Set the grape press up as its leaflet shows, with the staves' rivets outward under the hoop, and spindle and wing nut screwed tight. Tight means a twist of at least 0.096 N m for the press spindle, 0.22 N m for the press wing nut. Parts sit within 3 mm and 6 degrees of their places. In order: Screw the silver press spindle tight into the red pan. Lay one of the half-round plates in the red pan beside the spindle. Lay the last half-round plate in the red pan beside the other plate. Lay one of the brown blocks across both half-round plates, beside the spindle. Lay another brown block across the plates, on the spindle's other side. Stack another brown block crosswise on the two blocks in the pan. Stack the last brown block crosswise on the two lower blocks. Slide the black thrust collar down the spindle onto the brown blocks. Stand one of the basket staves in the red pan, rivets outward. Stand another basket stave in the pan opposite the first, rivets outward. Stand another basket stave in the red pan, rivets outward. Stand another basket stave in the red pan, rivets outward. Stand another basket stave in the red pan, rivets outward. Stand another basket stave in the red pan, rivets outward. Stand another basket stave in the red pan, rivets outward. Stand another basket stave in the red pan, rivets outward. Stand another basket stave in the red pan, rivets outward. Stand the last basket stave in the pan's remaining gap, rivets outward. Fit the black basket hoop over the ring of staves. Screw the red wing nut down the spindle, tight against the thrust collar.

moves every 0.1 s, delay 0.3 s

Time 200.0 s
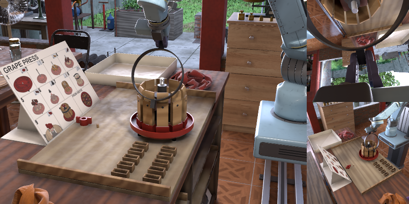C522 R509575556516583553405500530014e577509514

R507516521483500505500e503490526
R506518520482500506500
R506519519483500506500
R506521519483500506500
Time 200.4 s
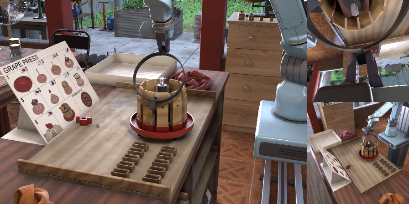C522 R511582563511593535405500530014e578505523

R506522517483500506500
R505523515483500506500
R505524514483500505500
R504525511483500505500
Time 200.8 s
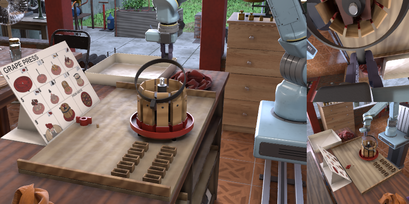C522 R514591572502600509405500530014e578502535

R503525510484500505500
R503523507486500505500
R502520505489500504500
R501515503492500503500e488508513
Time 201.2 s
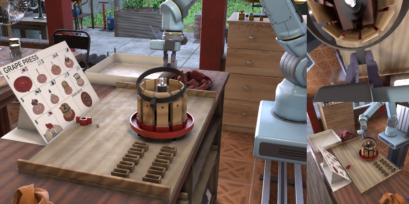C522 R515602577494598482405500530014e574503548

R501513502493500502500
R501511501494500502500
R501510502495500502500
R500509501495500501500
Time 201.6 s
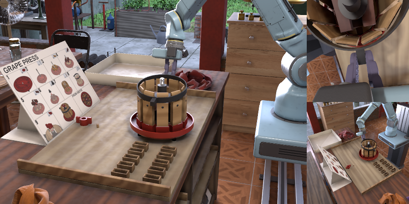C522 R516610579488593466405499530014e568506557

R500509500495500501500
R500507500496500501500
R501505500498500501500
R500502500
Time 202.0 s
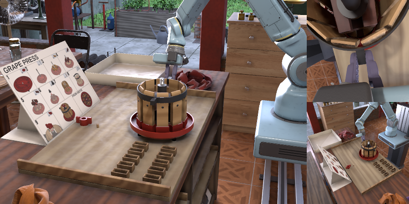C522 R516614579486590458405499530014e565509563

hold
hold
R500500500501500500510
R500500500501500500507
hold
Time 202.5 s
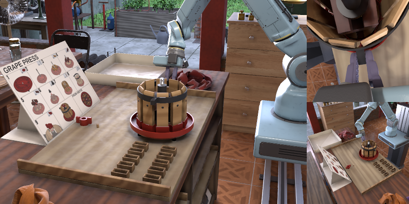C522 R516616579485588454405500530014e563511565

hold
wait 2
R501497500
R501494500
R501492500
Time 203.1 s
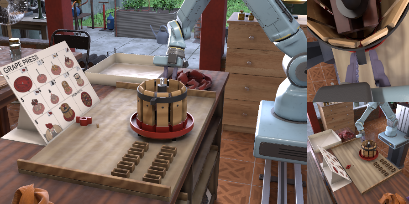C522 R516616579485588455405499530021e563511565

R500490500
R498485499500501500500
R494480499500502500525
R483477497501506499500
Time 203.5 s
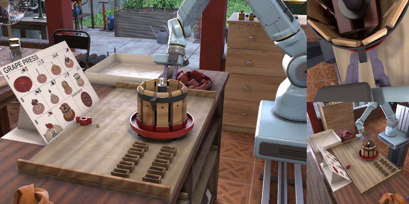C522 R516614579485588455405499530021e565509565

R470479495503511499500
R461489493504515498500e489506480
R455500492504517497500e478514478
R451509491504518497500e472519479
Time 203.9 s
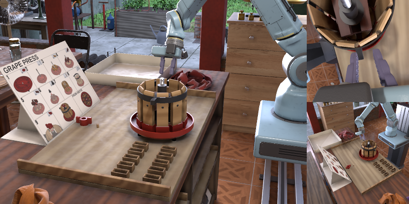C522 R513606579483589457406500535033e568507562

R451514492504518498500e470523480
R453516492504518498500
R453517492504518497500
R453519491504518496500
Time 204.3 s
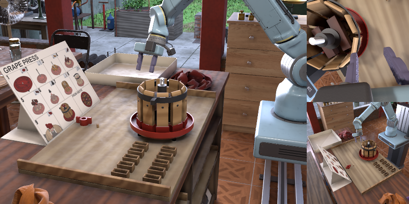C522 R494604575478592467418500557046e560512553

R452521492503518496500
R453523492503518497500e468545482
R454525493503518496500e469550484
R455529492502517496500e469556490
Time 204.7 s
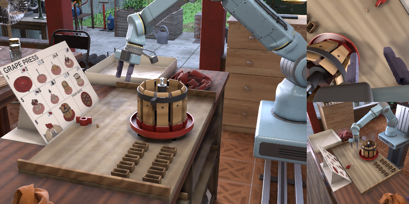C522 R473611571475595479436500577046e547525544

R458533494502516496500
R464538494501514497500
R472541495501511498500
R483536498501507499500
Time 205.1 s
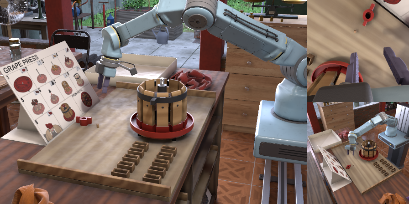C522 R452622568477597489459500591046e533547538

R492526500500504500500
R498513501
R500505501500500500500
hold
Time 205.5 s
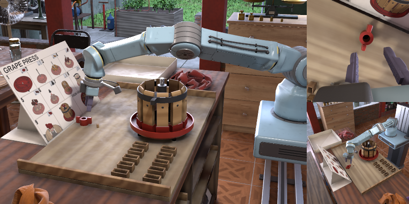C522 R440636565480598494474500596046e525569540

hold
R495505500
R491511499
R491517500500501500500
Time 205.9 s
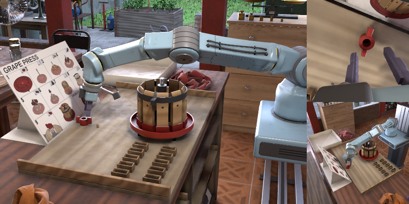C522 R439641565480598495476500597046e524572541

R493518500
R496516499
R499512499
R500506501
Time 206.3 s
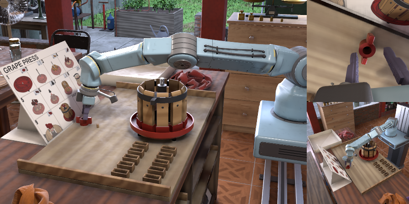C522 R436646565480598495476500597046e523578544

R499502503
hold
hold
R500500500500500500460
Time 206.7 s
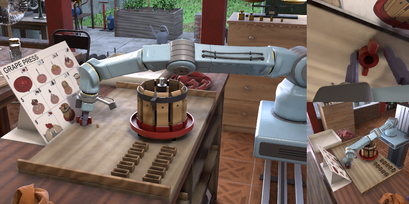C522 R435651565480598495476500597046e522583546

R500500500500500500460
R500500500500500500460
R500500500500500500463
hold
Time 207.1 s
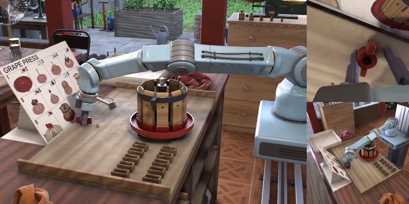C522 R435651565480598495476500597045e522583546

hold
hold
hold
R501488500
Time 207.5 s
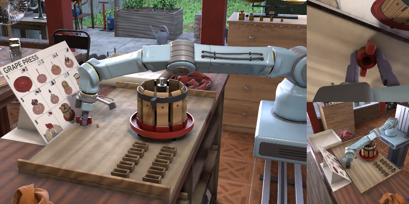C522 R435651565480598495476500597029e522583546

R503476499
R508463498
R514456497e509460479
R521454496500501500500e513454475
R527455495501502500500
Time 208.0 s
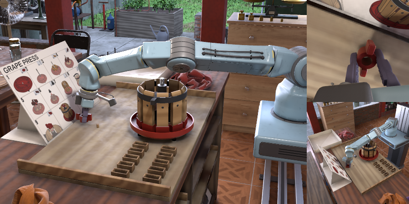C522 R435646565479598495476500597029e523579545

R534460495501502499500
R538464493500502499500
R540469493500502499500
R543471492500502499500
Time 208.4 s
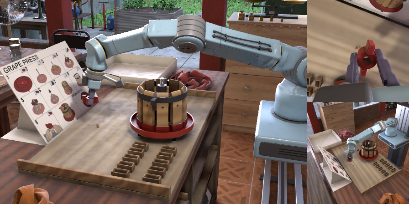C522 R444627564479598495478500598029e528559535

R545474492500502500500e533460480
R546476492501502500500
R546479492501503499500
R547480492500503499500
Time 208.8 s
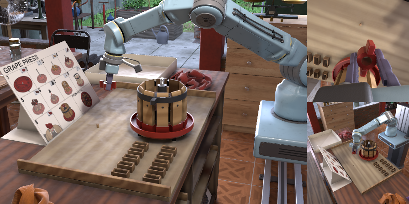C522 R462613561479598496482501598029e541537526

R548480492500502499500e539467489
R548482492500502500500e541470490
R547486491500503500500e540473493
R543492493e536478496
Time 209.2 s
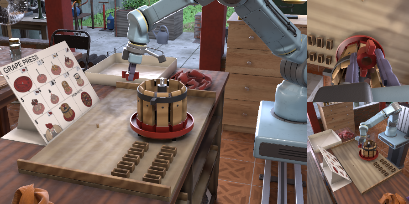C522 R480605558479598497485500599029e557521520

R530502495501501499500e522488497
R517509497501501499500
R506507499
hold
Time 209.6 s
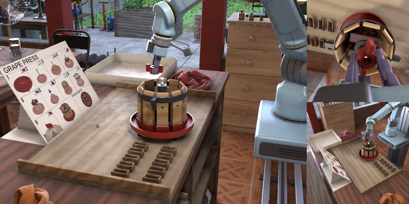C522 R503598554479598497489501599029e574509517

hold
hold
R500505499
R500510499499500500500
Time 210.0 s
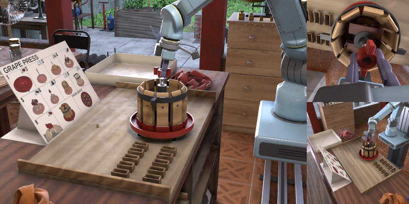C522 R507600553479598498490500599029e577508516

R499511500
R500510501
hold
R500501500
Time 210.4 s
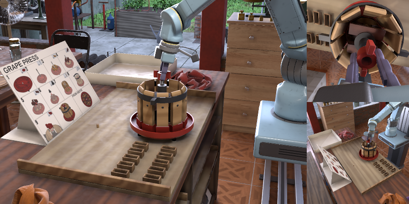C522 R507603553479598497490501599029e575509516

hold
hold
R497501501500522500500
R494501501500544500500e492525459
R494501503500552500500e488536452
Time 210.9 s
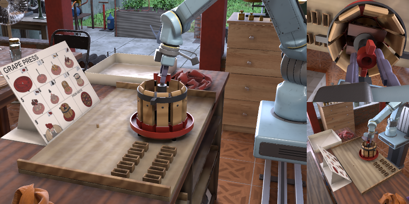C522 R507605553479598497490501599029e574510517

R494501504500554500500e485542455
R495501505500556500500e482547461
R495501506500557500500e479548469
R497501507500558500500e477547478
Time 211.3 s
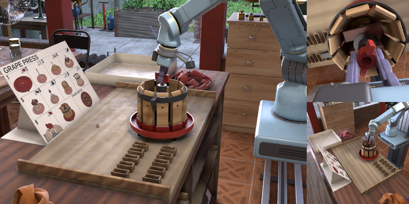C522 R505605553481598508541501591029e571519503

R499501508500558501500e476544486
R500501508500558500500e475540494
R501501507500557500500e476534501
R503501506500558500500e478531505
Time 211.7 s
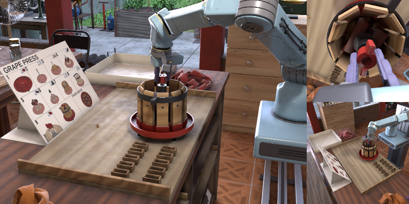C522 R503605556494598519596501529029e563539489

R504501506500557500500e479527508
R503501504500540500500
R501501502500517500500
hold
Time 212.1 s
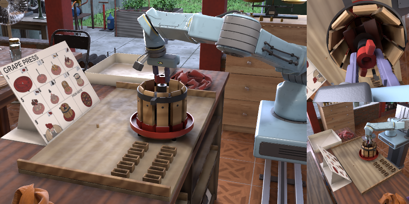C522 R504605559511598517584500445029e553554489

hold
R499501500500500500523
hold
hold
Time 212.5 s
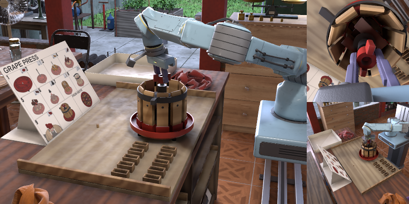C522 R505605560516598511559500419029e549558491

hold
hold
hold
R503499502500499501520
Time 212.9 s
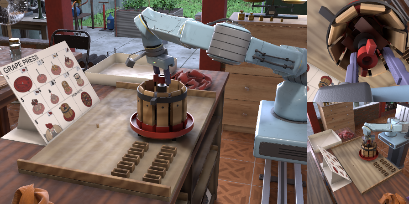C522 R505606560516598511559500419044e549558491

R511496508500495501500
R519493510499491502500
R521496501498489502500
R520499490498489502500
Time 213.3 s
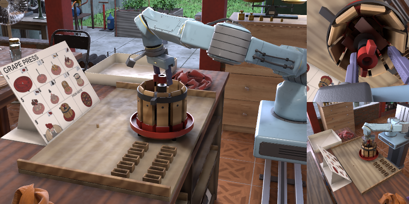C522 R505606560516598512559500419055e549558490

R514500481498489502500
R506500478498489501500
R496500476498489501500
R488500479498489502500
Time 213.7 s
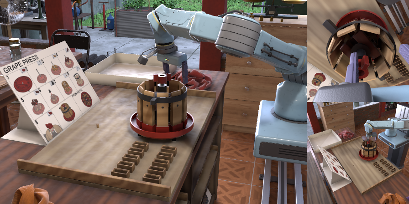C522 R514604560511599511571500429072e555552487

R481500486498489502500
R477501494498489501500
R476501503498489501500e488499513
R479500511498489501500e485498517
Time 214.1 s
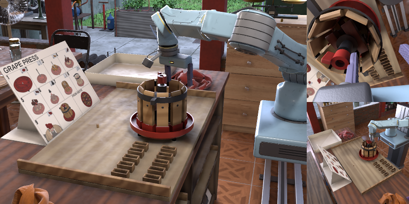C522 R513604551506599510582501442072e562549483

R485500519497489501500
R493501523497489502500
R502500524498489502500
R511500521498489501500
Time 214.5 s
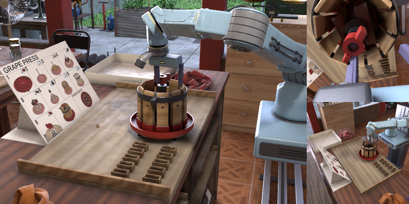C522 R503604551503600508590500457072e557548488

R519500516498489500500
R523500508498489500500
R523500497497490501500
R521500489498490500500e517487493
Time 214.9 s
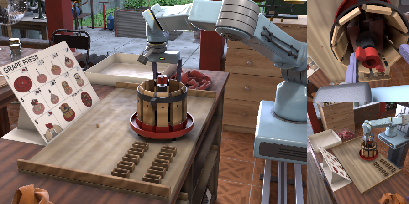C522 R502604560501600504596501471072e554542496

R516500482499489500500e518492488
R507501478500489500500e516495487
R498501477500489500500e512498489
R490500478500489500500
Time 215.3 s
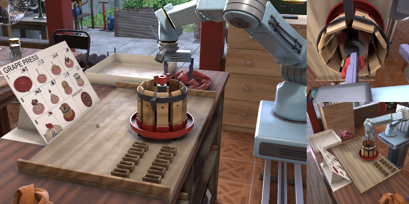C522 R513605561499600500599501490072e560535496

R482500484500489500500
R478500492500490500500
R476501502500489500500
R478501511500489500500
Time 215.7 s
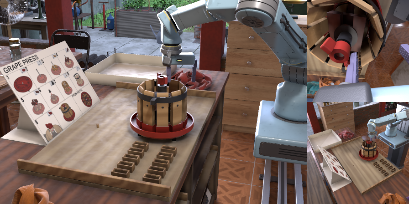C522 R513605552499600500600501507072e565533492

R484500519500489500500
R490500520500490500500
R496500512
R499500504
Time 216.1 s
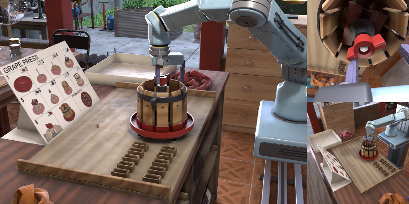C522 R505605551499600500598500521072e561534496

hold
hold
R505500510500495500500
R510500519500490500500e499492512
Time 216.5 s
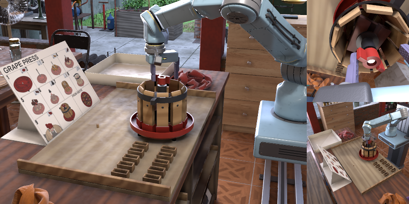C522 R501605557500600500595500532072e557533502

R517500519500489500500
R521500511500489500500
R524500501500489500500
R523501493500489500500
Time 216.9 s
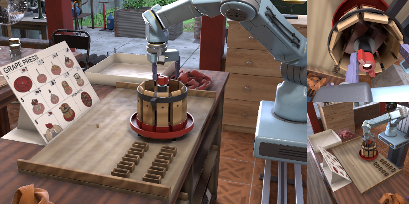C522 R502605560500600500593500537072e557531504

R517501485500489500500
R510500479500489500500
R501500476500490499500e511498488
R493500477500490499500e505503489
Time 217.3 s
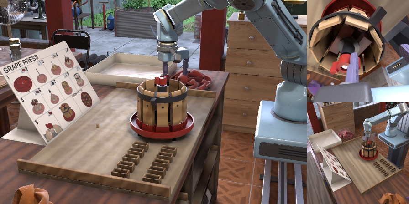C522 R512606563499600500584501554072e563524506

R484501483500489500500
R478501489500488500500
R475500498500489500500
R476500507500489500500
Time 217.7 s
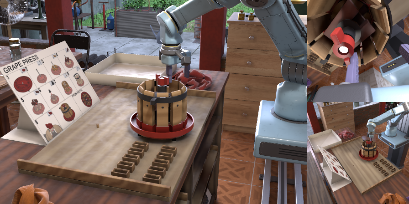C522 R514606553500600500575500567072e568523501

R482500516500489500500
R488500522500490501500
R497500525500489501500
R507500523500489500500
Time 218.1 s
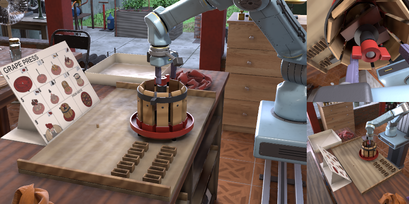C522 R504606552500600500562500579072e563524505

R515500518500490500500e503491511
R520501513500490500500
R523501503500489500500
R523500494500489500500
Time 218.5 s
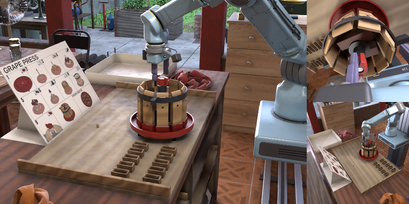C522 R501606560500600500549500587072e559522513

R519500485501489500500
R512500479501489500500
R503500476500489500500
R493500477500489500500
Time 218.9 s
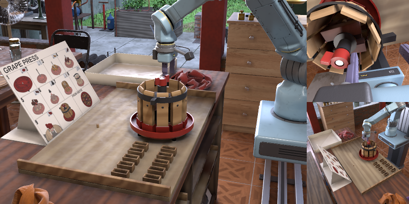C522 R510606564499600499534501594072e565516516

R484501481500489499500e496506493
R479501487500489499500e490509496
R476500497500489500500e486508504
R477500504499490500500e485508509
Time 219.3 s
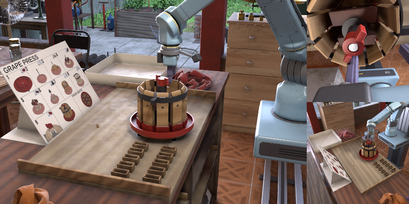C522 R514606555499600500518500598072e570514513

R485500505e490505507
R495500502500498501500
hold
hold
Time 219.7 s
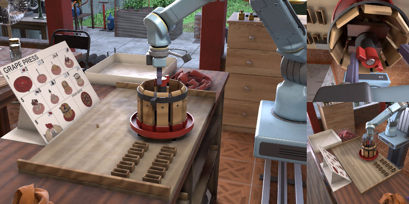C522 R503606552500600500499500600072e565518513

R505503498500500500478
R510504496500499499472
R512504498
R510505502500500500477
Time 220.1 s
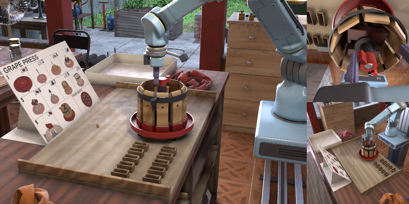C522 R502606552499600500497500600072e564518514

R507503503
R502501503
R500500502
hold
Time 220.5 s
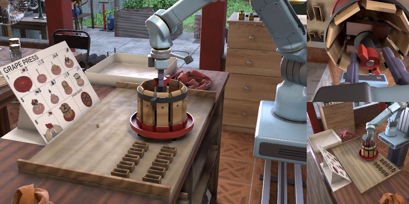C522 R507608552500600500496500600041e566516514

R500500500500500500460
hold
R500500500
hold
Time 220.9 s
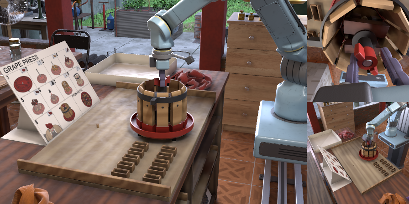C522 R507609553500600500497500600040e566516514

hold
hold
R498500500500518500500
R495500500500537500500e492515482
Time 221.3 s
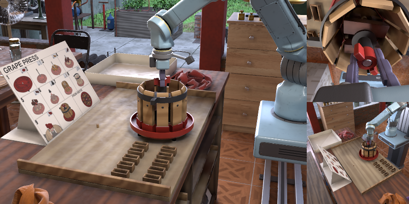C522 R507609553500600500497500600029e566516514

R494500501500543500500e490520479
R495500502500543500500e490521480
R495500503500543500500e490521482
R495500504500543500500e489522483
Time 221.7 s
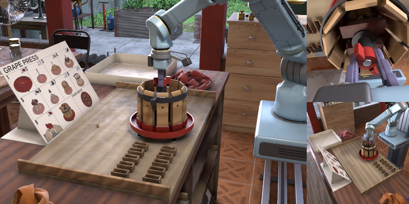C522 R506609553500600500524500597029e565519511

R496500504500542500500e490522484
R497500505500542500500e490523486
R497500505500538500500
R498500504501532500500
